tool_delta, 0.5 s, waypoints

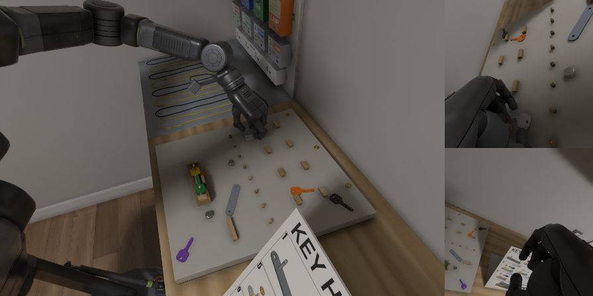R -175 -29 249, 0 100 0, 100 0 1, 11, tips 18 29 106, 17 65 108, 6 44 74, -10 40 66, -21 39 60. L 16 497 543, 0 100 0, -72 0 69, 16, tips 17 -25 106, 17 -69 107, 7 -44 74, -10 -40 66, -22 -39 59. Base. Camera 533, -8 70 71, 99 12 0

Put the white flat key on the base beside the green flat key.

R500500500500500500501t500499500i500500500m500500501r500501500l501500500 L500500516500500500501t500500500i500500500m500500500r500500499l500500500 B500500500
